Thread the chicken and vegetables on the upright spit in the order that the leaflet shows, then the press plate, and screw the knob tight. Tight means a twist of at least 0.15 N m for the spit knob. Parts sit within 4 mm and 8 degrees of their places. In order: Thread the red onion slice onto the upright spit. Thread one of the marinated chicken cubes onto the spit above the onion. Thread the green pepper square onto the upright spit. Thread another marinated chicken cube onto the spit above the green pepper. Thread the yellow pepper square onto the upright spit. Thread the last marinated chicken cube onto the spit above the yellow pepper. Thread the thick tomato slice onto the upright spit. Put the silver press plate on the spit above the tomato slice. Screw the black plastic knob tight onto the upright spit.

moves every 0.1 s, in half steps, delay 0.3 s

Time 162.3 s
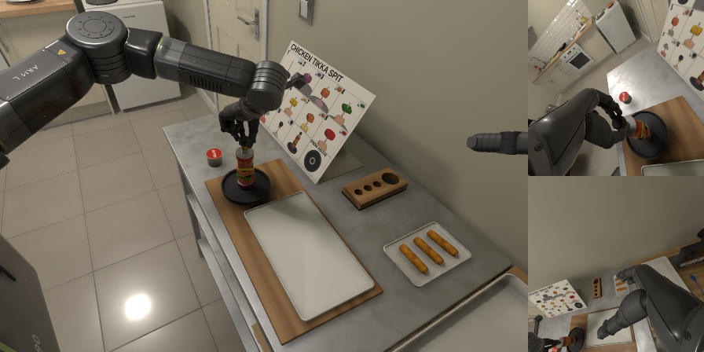C545 R561543302474558578595529511096t515488623i521606624m504606625r487607622l472604602e538567210 L489620407500600500562500421024t515473624i524434625m506433625r490460565l478460558e428557389

L496498502502556499500l500499498
L496498502501582497500r500500497l500500498
L496498502499596498500r500500497l500500498e423488529
L498498501500604500500
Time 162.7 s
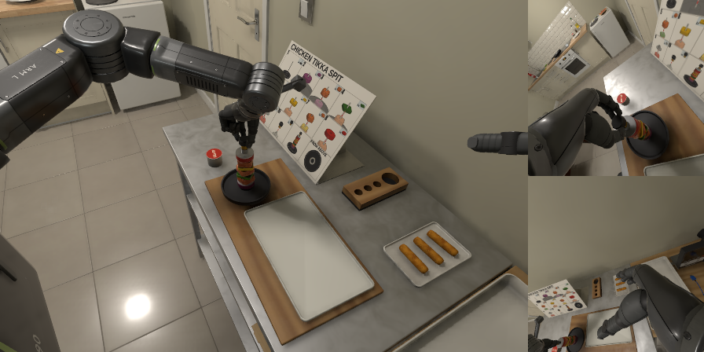C545 R561543302474557578595529511096t515488623i521606624m504606625r487607622l472604602e538567210 L490621407500600501538501407024t515472624i524434625m506434625r490460561l479460555e424556391

L498498501500606500500t501488497m500504499r500499498l500499498e410498524
L497498499500606500500
L497498499500604500500
L497498499500598500500r500499499l500499499e425512510
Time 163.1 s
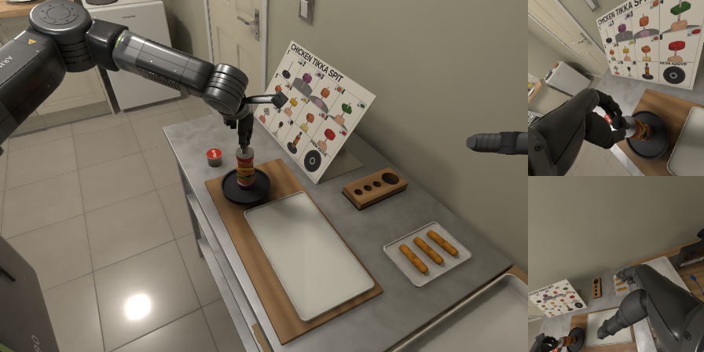C545 R561543302474557578595529511096t515488623i521606624m504606625r487607622l472604602e538567210 L489621407500600500473500404024t515473624i524435625m506434625r490460558l479459553e406555397

L497498499499590498500e449502504
L497498499499584498500
L498498501499578498500r499499499
L498498501500574500500
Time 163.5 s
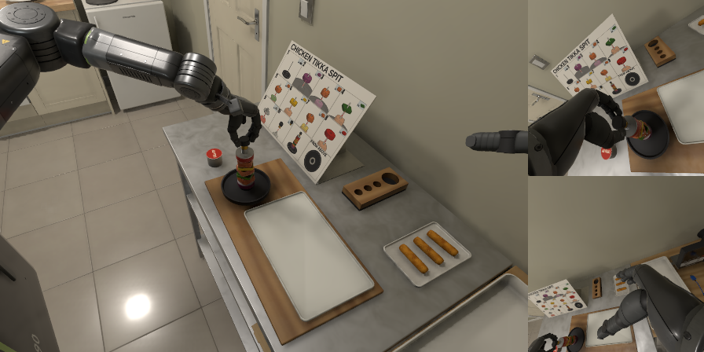C545 R560543302474558578595529511096t515488623i521606624m504606625r487607622l472604602e538567210 L489621407499600501416500446024t515473624i524435625m506434625r490459557l478458551e391557399

L500498500500574500500
L500498500500576500500e516556506
L499498498500580500500
L497500499498588501500
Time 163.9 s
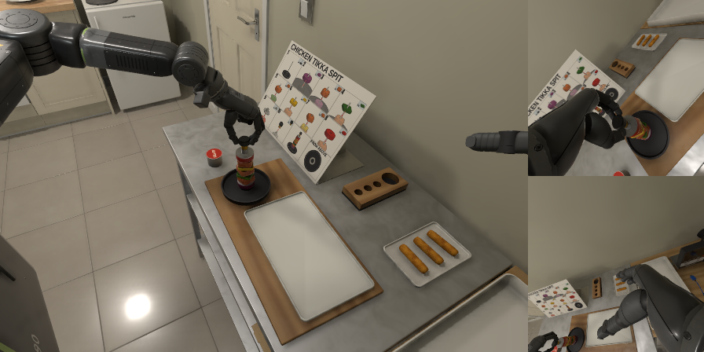C545 R560543302474558578595529511096t515488623i521606624m504606625r487607622l472604602e538567210 L489621407500600501400500498024t516473624i524435625m506434625r490458556l478458551e389561400

L497498499498596501500
L499498498498602501500
L499500498501604502500
L499498498501596502500t498489497r500499499
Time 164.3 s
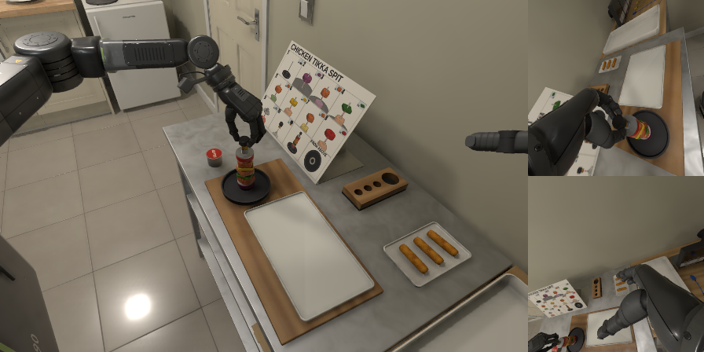C545 R561543302474558578595529510096t515488623i521606624m504606625r487607622l472604602e538567210 L489621407500600501418500558023t516472624i524434625m506434625r490458556l478458551e398571400

L497498497499586503500
L497498497499556503500
L497498497501526502500
L497498497
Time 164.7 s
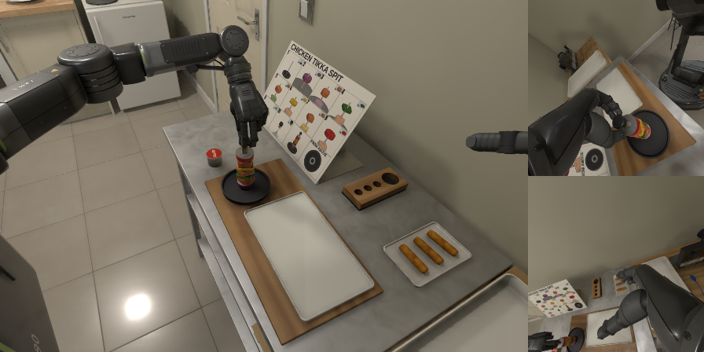C545 R561543302474558578595529510096t515488623i521606624m504606625r487607622l472604602e538567210 L489621407501600500473500596023t516472624i524434625m506434625r490457556l478458551e420573394

hold
hold
hold
hold
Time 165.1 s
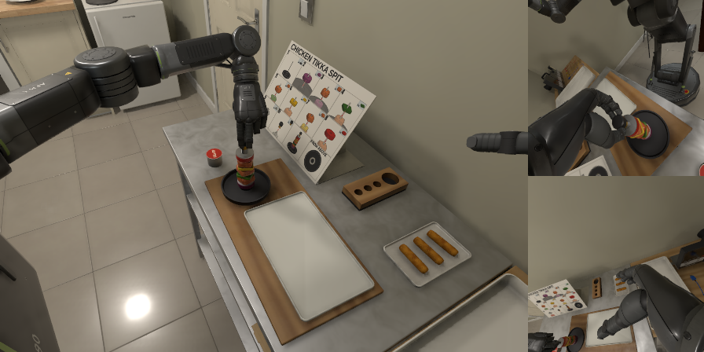C545 R560543302474558578595529511096t515488623i521606624m504606625r487607622l472604602e538567210 L489621407501600500484500599023t515472624i524434625m506434625r490457556l478458551e424573392

L498500496
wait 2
L498500496500498500500t499489498i500505499
L498500496500492500500t500495499i500502499m500502499e494494505
L499500498500468500500t501500500i500499500m500499500e464498517
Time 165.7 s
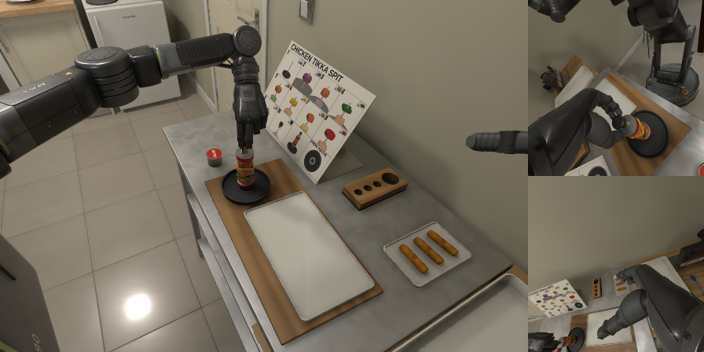C545 R560543302474558578595529511096t515488623i521606624m504606625r487607622l472604602e538567210 L489621407500600500484500599024t515473624i524435625m506434625r490457556l478458551e425573392

L499500498500440500500t500501500
L497500499499416498500i500498500m500497500e397500535
L495498498499402498500t501501500i500497500m500497500
L495496498499398498500t501503499i500496500m500496500
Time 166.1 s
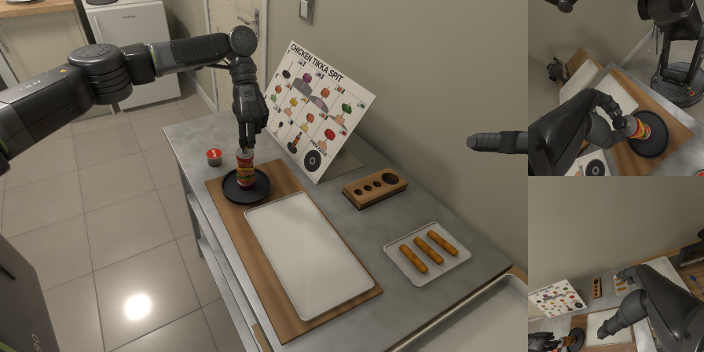C545 R561543302474558578595529511096t515488623i521606624m504606625r487607622l472604602e538567210 L490621407500600501462499593027t515475624i524434625m506434625r490457556l478458551e416572395

Re500500500 L497494499499398498500t501505499i500494500m500494500r500500503l501502503e410478511
L499496498499406498500t500504500r500501503l500501503e434464504
L499496498499414498500r500502507l501502505
L499498498499420498500r500501503l500501503
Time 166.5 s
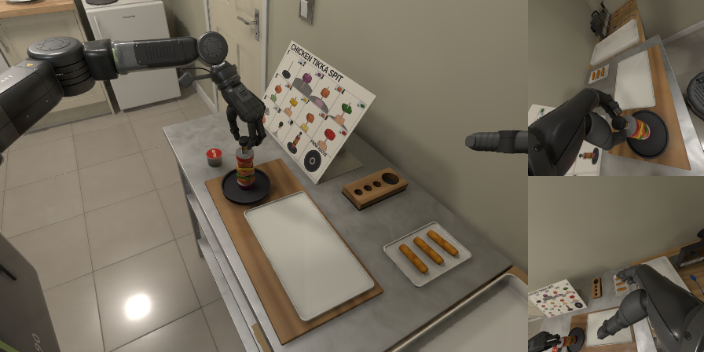C545 R560543302474558578595529511096t515488623i521606624m504606625r487607622l472604602e538567210 L489621407499600501411499545034t515478624i524429625m506429625r490457556l478458552e395570400

L499498498501424497500
L499498498501424497500r500500502l500500502e500462496
L497496499499422498500r500499503
L497496499500418500500r500500502
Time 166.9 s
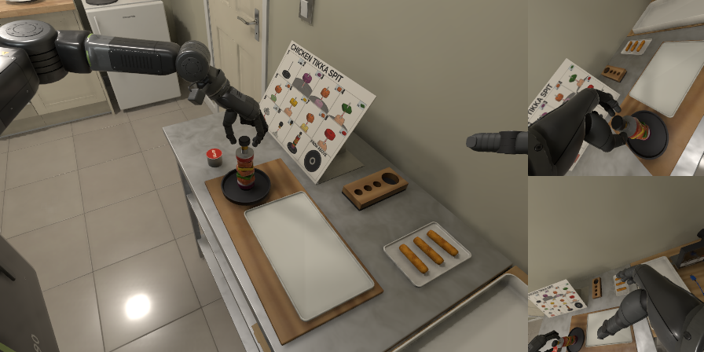C545 R561543302474558578595529511096t515488623i521606624m504606625r487607622l472604602e538567210 L490621407500600500402500480039t515481624i524427625m506426625r490459561l478460556e388563400

L499498498500414500500r500500502l500500502e544480495
L500498500500408500500
L500496500500398500500l501500501
L500498500500394500500r500501501e593488481
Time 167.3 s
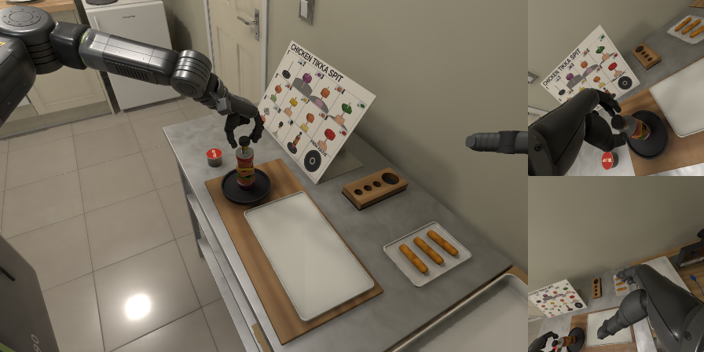C545 R560543302474558578595529511096t515488623i521606624m504606625r487607622l472604602e538567210 L489621406501600500431500428039t515481624i524427625m506426625r490459564l478460559e393557399

L499498498500394500500
L497498499499392503500l500501500e598498470
L497500497499394503500t500498500i500501500m500501500
L497498497499404503500t500497500i499500500
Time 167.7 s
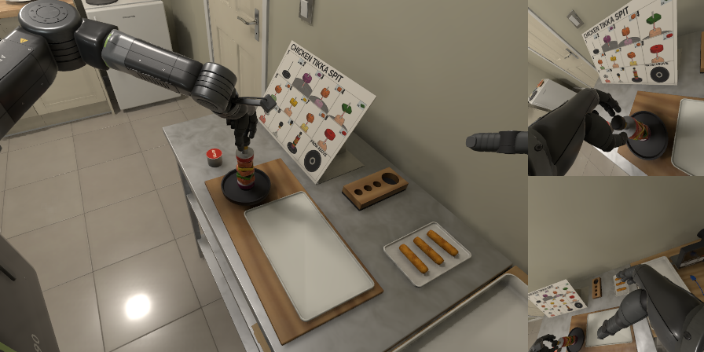C545 R561543302474558578595529510096t515488623i521606624m504606625r487607622l472604602e538567210 L490621407501600500489501401039t515481624i524427625m506426625r490460566l479460559e410555396

L497500497498420501500t500493499i499502500m500503500r500500499l500500499
L497500497498452501500t500499500i500499500m500499500r500500501l501500500
Lt500497499i500502500m500501500r500499500
L496498500500496500500t500501500i500500501r500500501l500500501
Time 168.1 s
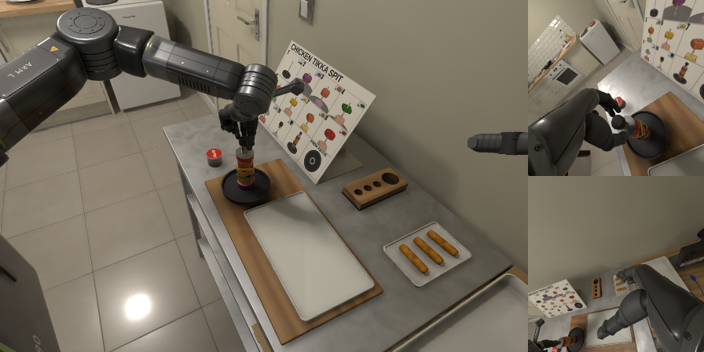C545 R561543302474558578595529511096t515488623i521606624m504606625r487607622l472604602e538567210 L490621407501600500555500417035t515478624i523427625m506427625r490460566l478461559e426558390

Lt500499500m500501500
Lt500495500i500502500m500502500r500500498l500499499
Lt500498501i500505500m500503501r500500499l501500500
Lt500497501i500506500m500504501r500500501
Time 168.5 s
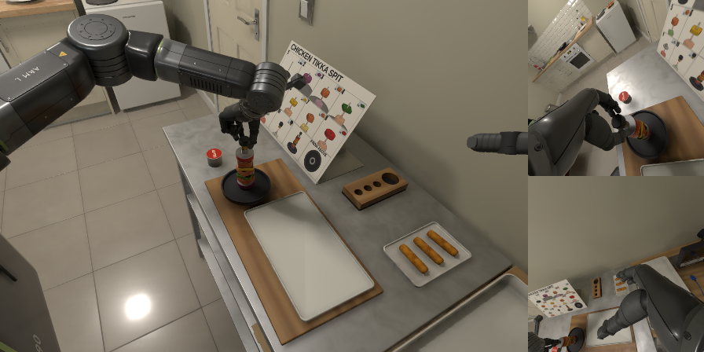C545 R561543302474558578595529511096t515488623i521606624m504606625r487607622l472604602e538567210 L490621406500600500562500422033t515476624i523428626m506428625r490460566l479461560e428559389

Lt500497500i500505500m500505500r500500501l500500501
Lt500496500i500501500m500506500
Lt500497499i500503499m500502499
Lt500492498i500505498m500503498r500500498l500500498
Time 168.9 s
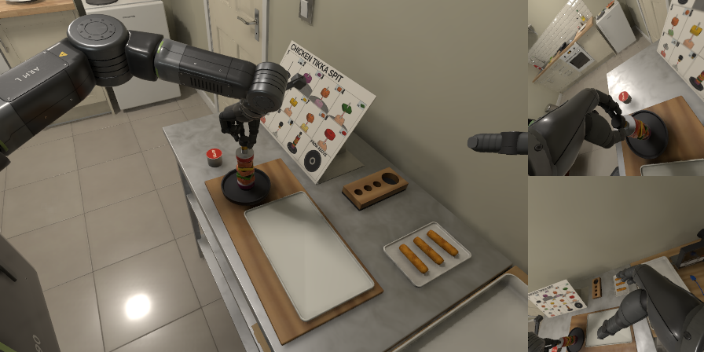C545 R561543302474557578595529511096t515488623i521606624m504606625r487607622l472604602e538567210 L490621407500600500562500422026t515473625i524432626m506432626r490460566l479461560e428559389

L497498499500504500500t501491498m500503498r500500497e499490498
L497498499500528500500i499505499r500500497l501500497
L497498499500558500500m500504499r500500497l501499497
L496498500500582500500t500492498r500500497
L496498502500596500500i499506499r500500497l500500498e423488529
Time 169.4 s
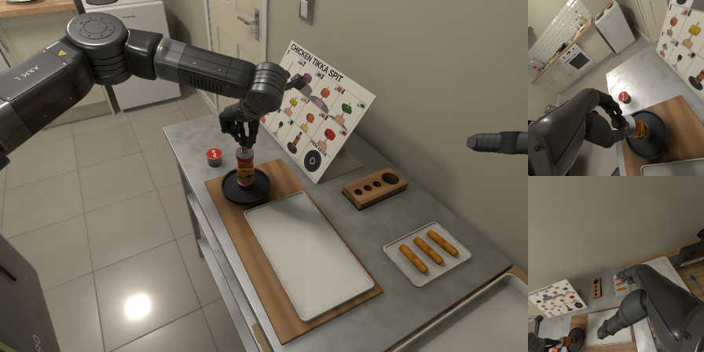C545 R561543302474558578595529511096t515488623i521606624m504606625r487607622l472604602e538567210 L490621406500600500556500417024t515472624i524433625m506432625r490460563l479461558e426557390

L498498501500604500500r500500497l500500498
L498498501500606500500t501490497m500505498l500500498e406498526
L497498499499606498500t501488497i500506498r500499497l500499498
L497498499499604498500l500499498
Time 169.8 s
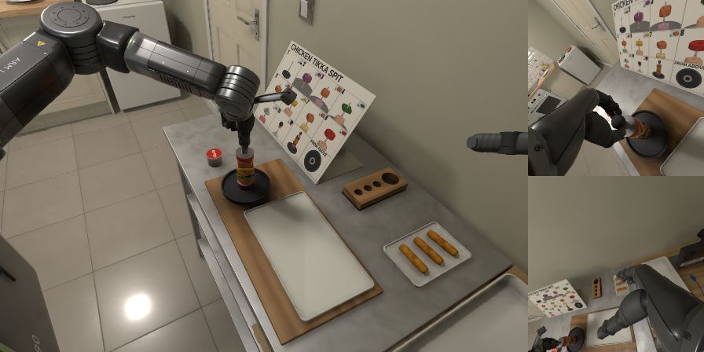C545 R561543302474557578595529511096t515488623i521606624m504606625r487607622l472604602e538567210 L490621406499600500482500402024t515472624i523434626m506433625r490460560l479460554e411555395

L499498498499598498500l500499498e432512510
L499498498500590500500r499499499e451498503
L499496498502582499500
L500496500501576497500
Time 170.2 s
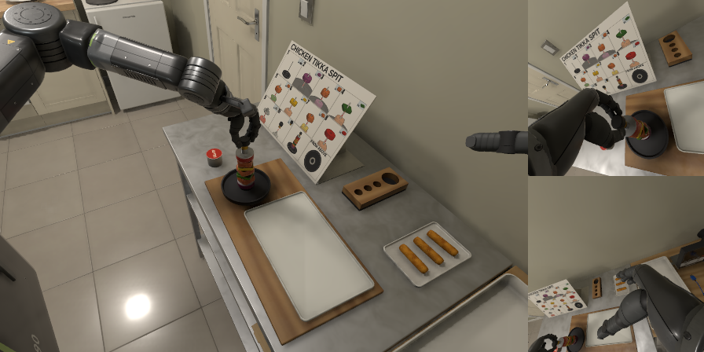C545 R560543302474558578595529511096t515488623i521606624m504606625r487607622l472604602e538567210 L489621407500600500425500433023t515472624i524434625m506433625r490459557l478459552e393557399

L500496500499572498500t502488497i499505499r500499499l500499499
L502496499500572500500
L501496497500576500500e516554506
L501498497500580500500
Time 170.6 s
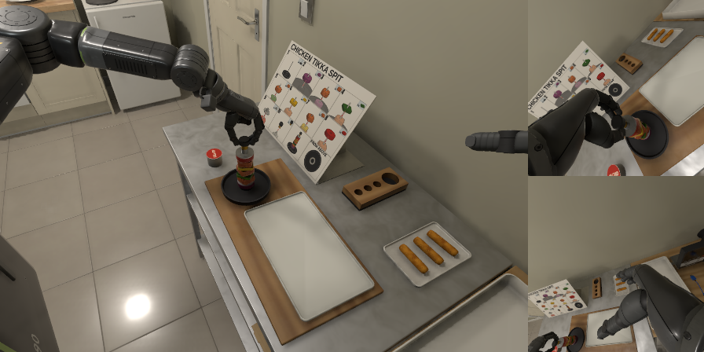C545 R560543302474558578595529511096t515488623i521606624m504606625r487607622l472604602e538567210 L489621407500600500401500484024t515472624i524434625m506433625r490458557l478458551e388560399

L499498498500586500500
L501498497500594500500
L500498496500602500500
L500498496500606500500
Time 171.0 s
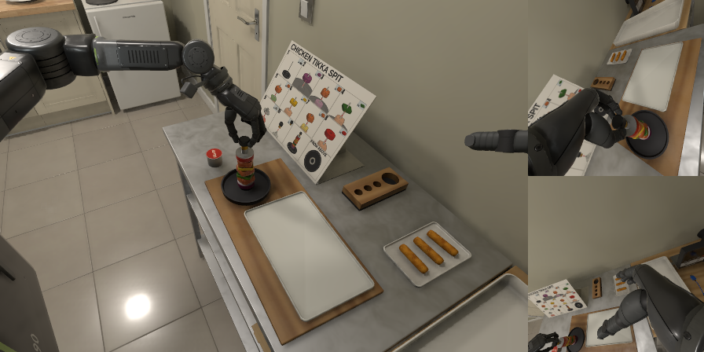C545 R560543302474558577595529510096t515488623i521606624m504606625r487607622l472604602e538567210 L489621407500600500408500540024t516473625i524434625m506434625r490458556l478458551e394569400

L500498496500600500500
L500498496501588502500t498488497r500499500
L497498495501560502500
L497496495
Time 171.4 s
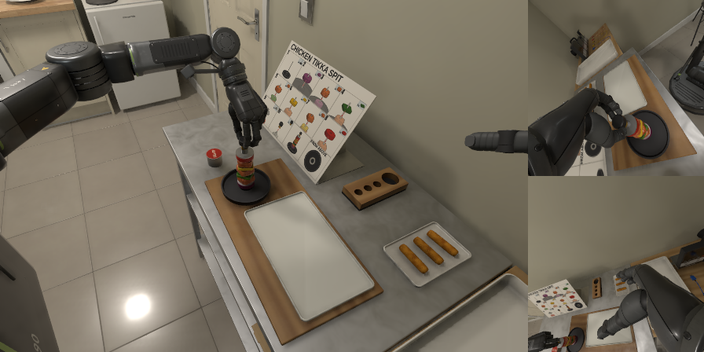C545 R560543302474558577595529510096t515488623i521606624m504606625r487607622l472604602e538567210 L490621407501600500459501591024t517472625i524434625m506434625r490458556l478458551e415573396

Lm500502500
L497498495502502504500
hold
Lm500503499
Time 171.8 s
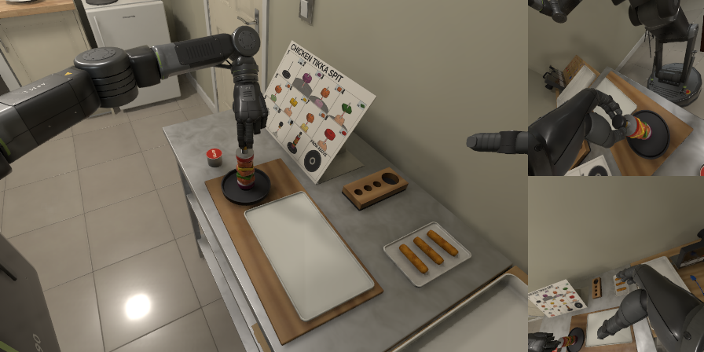C545 R560543302474558577595529511096t515488623i521606624m504606625r487607622l472604602e538567210 L490621407501600500484500599024t516472625i524434625m506434625r490457556l478458551e424573392

Lt499494499i499502500m500501500
L498498496501498502500t500501500i500499500m500499500
L498498496501478502500e475492512
L498500496501450502500t500501500i500498500m500498500
L497498497500424500500t500501500i500498500m500497500
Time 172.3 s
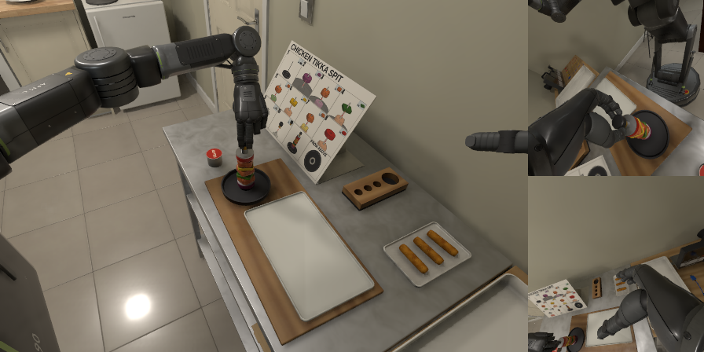C545 R560543302474558578595529511096t515488623i521606624m504606625r487607622l472604602e538567210 L490621407501600500484500599025t516473625i524434626m506434625r490457556l478458551e424573392

L495498498500406500500t500502500i500496500m500496500
L493498499497398499500t500505499i500495500m500495500r500500503l500501501e390494525
L495498498499400498500m500496500r500501504l501503503
L497496497499404498500i500497500r500504505l500501504e425470509
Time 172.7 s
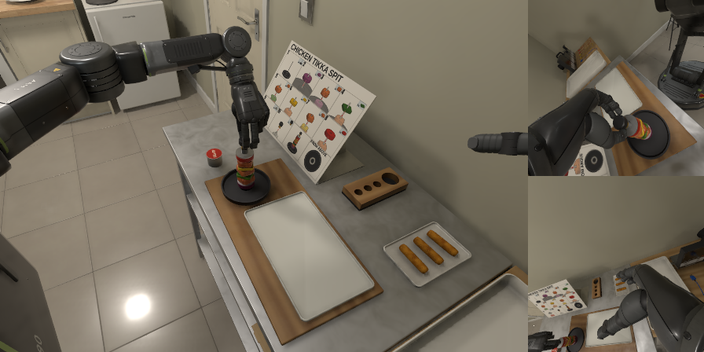C545 R561543302474558578595529511096t515488623i521606624m504606625r487607622l472604602e538567210 L490621407500600501445499584030t516476625i524431625m506431625r490457556l478458551e407572398

L498498496499412498500t499501500r500502506l500501503
L499498498499418498500r500500504l500500502
L499498498500424500500r500499503l501501505e483462497
L499498498500424500500r500500502
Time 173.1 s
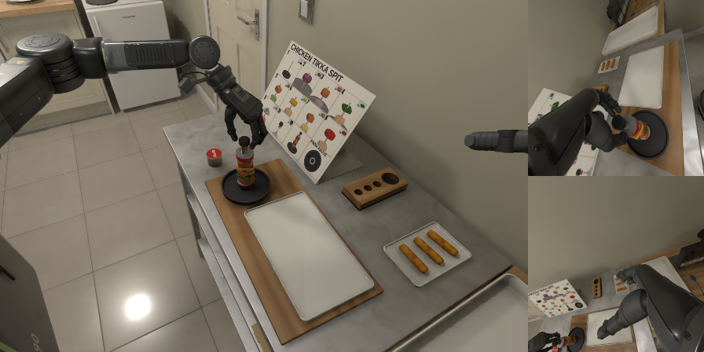C545 R560543302474558578595529511096t515488623i521606624m504606625r487607622l472604602e538567210 L489621407500600500404500527039t516481624i524427625m506426625r490460561l478460554e390567400

L499496498502422499500l501501503e511462495
L499498498500420500500r500501501
L499496498500416500500
L499498498500410500500r500500501
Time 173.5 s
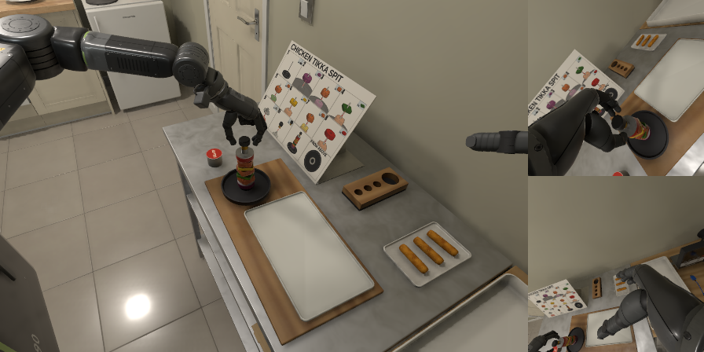C545 R561543302474558578595529511096t515488623i521606624m504606625r487607622l472604602e538567210 L489621407500600500406500465040t515481624i524426625m506426625r490459565l479461559e389559399

L500498500500402500500e570482489
L500498500500396500500
L500496500501394502500
L497498499501392502500e596496473
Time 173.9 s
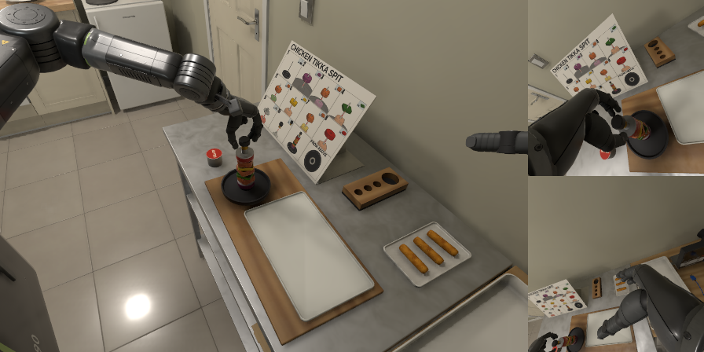C545 R561543302474558578595529511096t515488623i521606624m504606625r487607622l472604602e538567210 L489621406500600500439500421040t515481624i524426625m506426625r490460566l479461559e399556398

L497500497500392500500
L497498497498400501500t500499500i500501500m500501500
L497500497499412503500t500494499i499503499m500503499r500500499
L497500497499438503500t500498500i500503500m500502500r499500500e553510476
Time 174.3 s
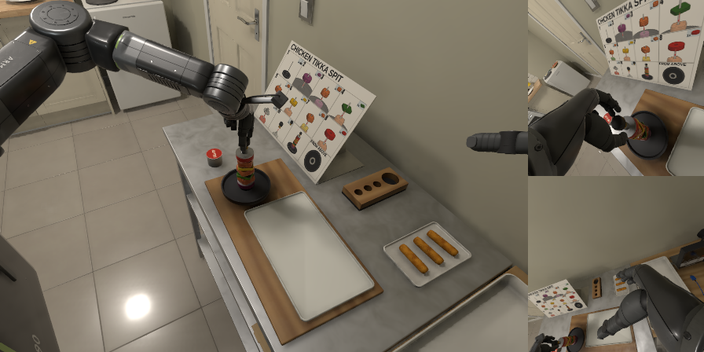C545 R561543302474558578595529511096t515488623i521606624m504606625r487607622l472604602e538567210 L490621407501600501511500401040t515481624i524426625m506426625r490460566l479461559e417555393

L497500497498472501500t500498500i500501500r500500499
Lt500495500i500503500m500502500r500500499l500499499
L496498500500500500500t500499500i500501500m500501500r501500500l500500501
Lt500496499i500503499m500503499r500500499l500500499
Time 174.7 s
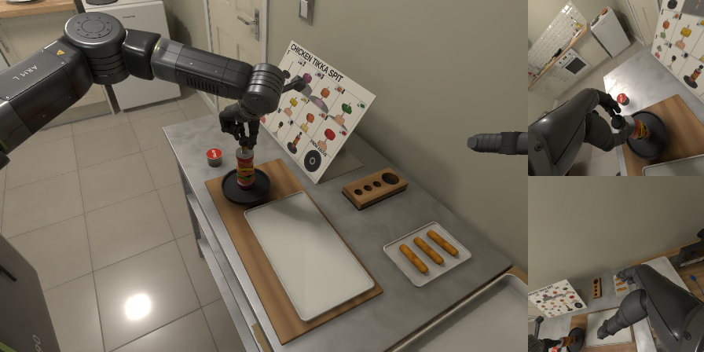C545 R561543302474558578595529511096t515488623i521606624m504606625r487607622l472604602e538567210 L490621406500600500561500421034t515478624i524429625m506428625r490460566l479461559e428557389

Lt500498500i500504500m500504500r500500501l500500501
hold
Lt500498501i500498501m500504501
Lt500497500m500498500
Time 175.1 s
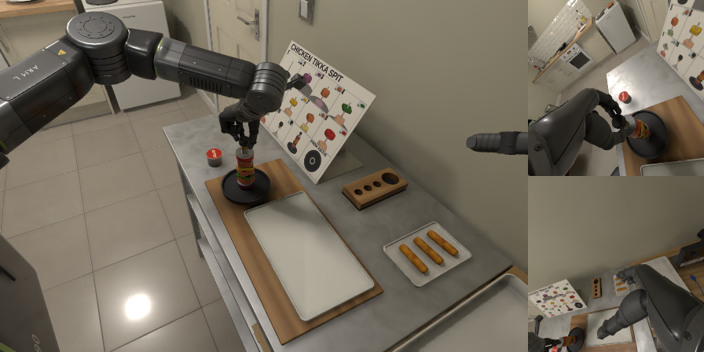C545 R561543302474558578595529511096t515488623i521606624m504606625r487607622l472604602e538567210 L490621406500600500562500421029t515474624i524431625m506431625r490460565l479461559e428558389

Lt500501500i500501500m500501500
Lt500496499i500505499m500503499r500500499l500500499
Lt501492498i499507498m500506498r500500497l501500497
Lt501490498i499507499m500506498
Lt501493498i499505499r500500497l501499497
L497498499500516500500i499504499m500504499r500500497l501500498
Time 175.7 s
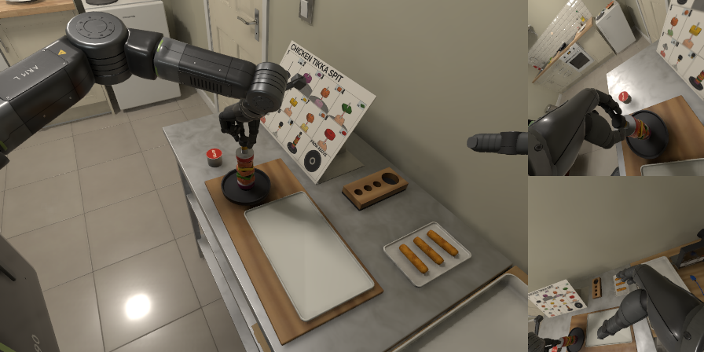C545 R561543302474558578595529511096t515488623i521606624m504606625r487607622l472604602e538567210 L490621406500600500562500421024t515472624i524433625m506433625r490460564l479461558e428558389

L497498499500544500500t500494499l500500498
L498498501500574500500r500500497l500500498
L498498501500594500500i500504499l500500498e427482527
L497498499499602498500r500499497l500499498
L497498499499606498500
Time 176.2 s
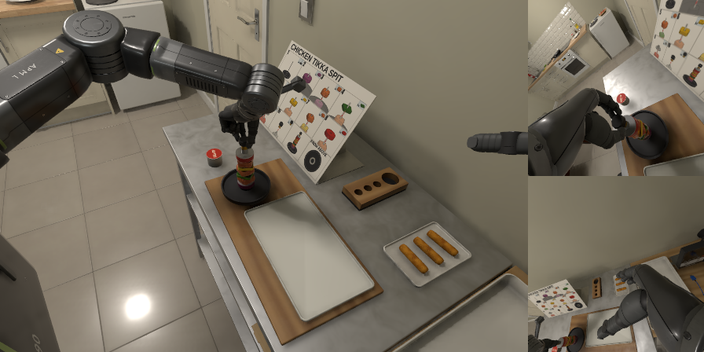C545 R561543302474557578595529511096t515488623i521606624m504606625r487607622l472604602e538567210 L490621406500600500544500410024t515472624i523433625m507433625r490460561l479461555e422556392

L498498501500606500500e405504524
L500498500500606500500r499499499l500499499
L499498498500602500500
L499498498499594498500t501491498r500499499l500499499e439508506
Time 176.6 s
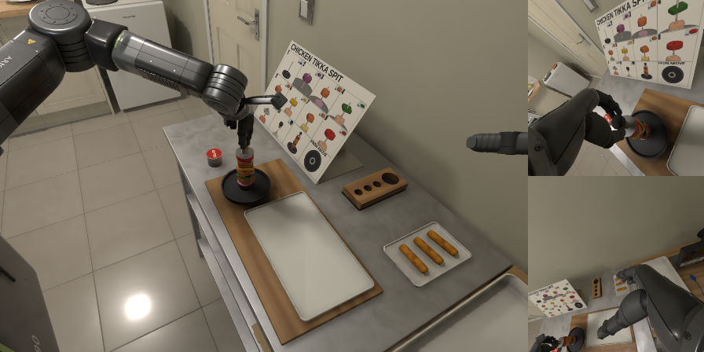C545 R560543302474557578595529511096t515488623i521606624m504606625r487607622l472604602e538567210 L489621407500600500471500404024t515472624i524433625m506433625r490459558l479460553e403555397

L499498498499586498500t501490497i499504499m500504498r500499499
L499498498501578497500t501489497m500505499
L499498498501574497500r500499499l500500499e484516503
L499498498500572500500
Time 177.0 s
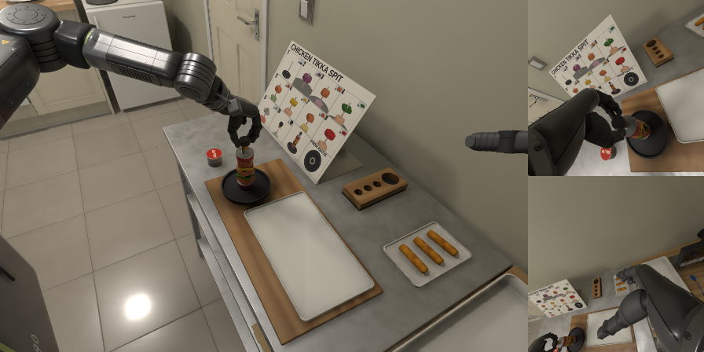C545 R560543302474558578595529511096t515488623i521606624m504606625r487607622l472604602e538567210 L489621407499600500415499447024t515472624i524434625m506433625r490458557l478458552e390557399

L501498497500574500500e511546506
L499498498500578500500e520566506
L499498498500584500500
L499498498500592500500
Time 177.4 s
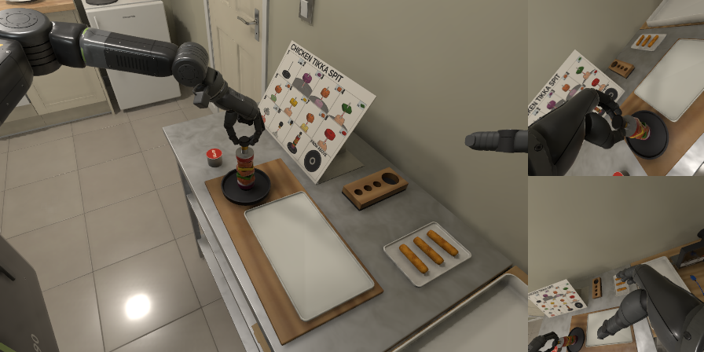C545 R560543302474558578595529511096t515488623i521606624m504606625r487607622l472604602e538567210 L489621407500600500400500498024t515473624i523434625m506434625r490457556l478458551e389563400

L499498498500600500500
L498498496500604500500e602512481
L498498496500604500500
L498498496501592502500
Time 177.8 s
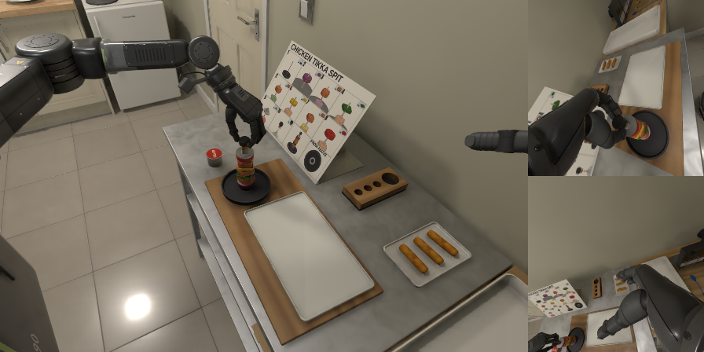C545 R560543302474558577595529510096t515488623i521606624m504606625r487607622l472604602e538567210 L489621407500600500418500557024t516473624i523434625m506434625r490457556l478458551e401572399

L498498496501572502500
L497498495501540502500
Lt498489497
hold
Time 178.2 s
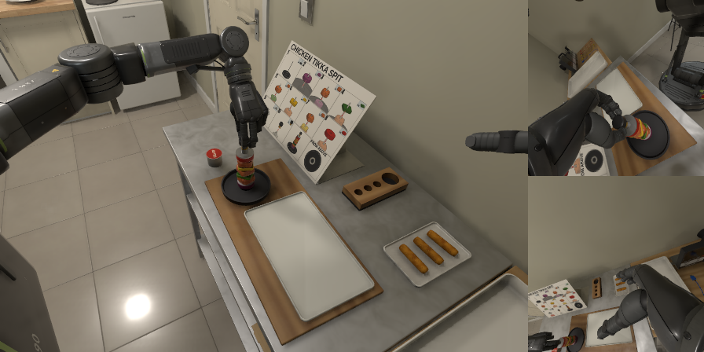C545 R561543302474558577595529510096t515488623i521606624m504606625r487607622l472604602e538567210 L490621407501600500473501596024t517473624i523434625m507434625r490457556l478458551e422573393

L498498496
hold
hold
Lt498493498i500502500m500502499
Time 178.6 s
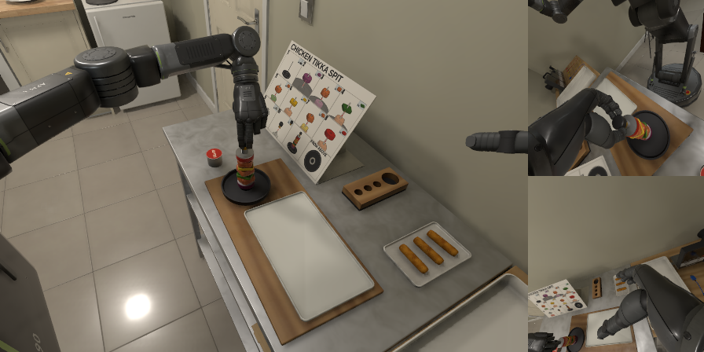C545 R560543302474558577595529511096t515488623i521606624m504606625r487607622l472604602e538567210 L490621407501600499484501599024t516473624i523434625m507435625r490457556l478458551e424573392

L498498496501494502500t500498500i500501500m500501500
L498500496501468502500t500501500i500499500m500499500e465496519
L498500496501440502500t500501500i500498500m500498500
L495498498501416502500t500501500i500497500m500497500
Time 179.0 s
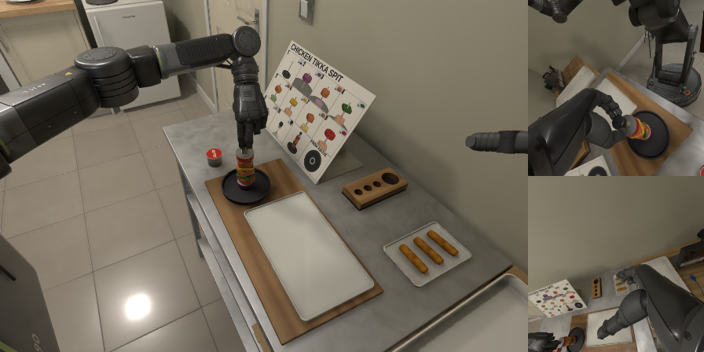C545 R560543302474558578595529511096t515488623i521606624m504606625r487607622l472604602e538567210 L490621407501600499483501599024t516473624i524434625m507434625r490457556l478458551e424573392

L493500499500400500500t500501500i500497500m500497500e387496533
L495498498500396500500t501504500i500495500m500493500r500501502l500501501
L495496498500400500500t500505500r500502504l501503503
L499496498501408497500t499503500m500496500r500501503l501502505e434466504
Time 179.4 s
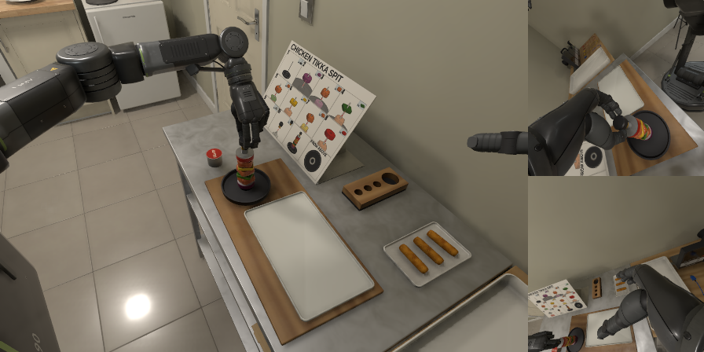C545 R561543302474558578595529511096t515488623i521606624m504606625r487607622l472604602e538567210 L490621407500600500440499580030t516476625i524431625m507432625r490457556l478458551e405572399

L499498498501416497500r500501506
L499498498499420498500i500499500l500500502
L499498498499422498500r500501505l500499503
L499496498499424498500r500500502e500464496
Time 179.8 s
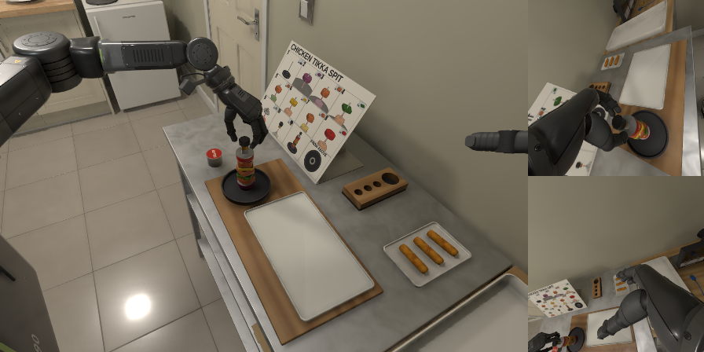C545 R560543302474558578595529511096t515488623i521606624m504606625r487607622l472604602e538567210 L490621407500600501401500515039t515480624i524427625m507426625r490459560l479461555e390566400

L497496497500422500500r500500502
L498498496500418500500l500500501
L499498498500414500500e544480495
L500498500500406500500l500501501
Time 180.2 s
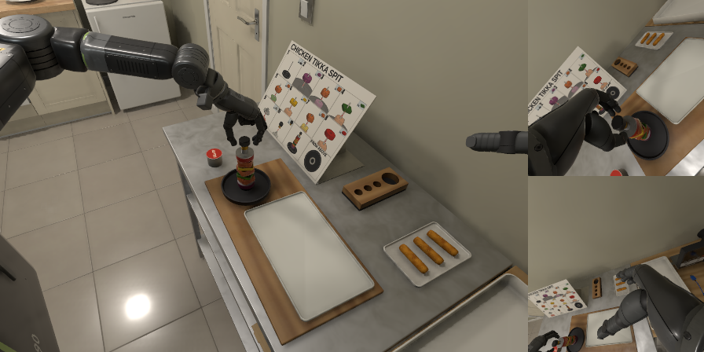C545 R561543302474558577595529511096t515488623i521606624m504606625r487607622l472604602e538567210 L490621407500600500406500467039t515480624i524426625m507426625r490460565l478460558e389559399

L500498500500400500500
L500498500500394500500e593486481
L497498499501394502500l501500501
L497496499501394502500
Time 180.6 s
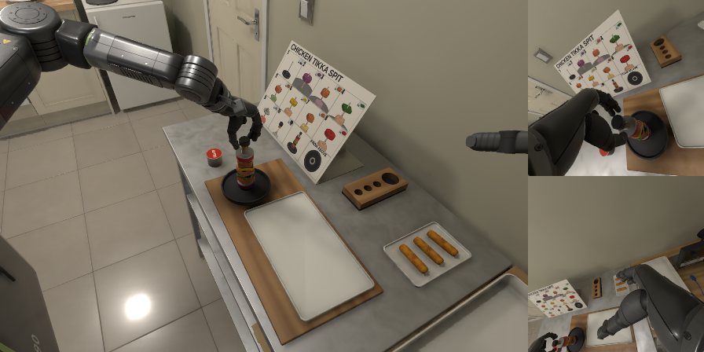C545 R561543302474558578595529511096t515488623i521606624m504606625r487607622l472604602e538567210 L490621407501600500445500417039t515480624i524426625m507426625r490460566l478461559e400556398

L497500497499394503500t500497500i500502500m500503500e595508467
L497500497498404501500i500501500m500502499
L497500497498420501500t500493499i500503500m500503499r500500498l500500498
L497500497498452501500t500499500i500499500m499500500r499500500l500501500
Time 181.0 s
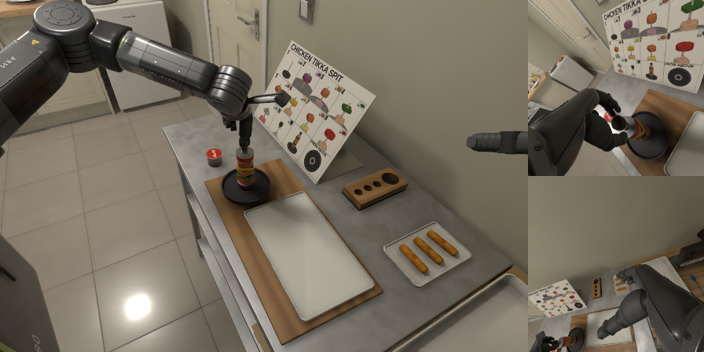C545 R561543302474558578595529511096t515488623i521606624m504606625r487607622l472604602e538567210 L490621407501600501518501402039t515480624i524426625m507426625r490460566l479461560e419556393

L497498497498480501500t500496499i500501500m500502500l500500499
Lt500502500i500501500m500500501r500500501l500500501
Lt500499500m500501500
Lt500497500i500504500m500504500
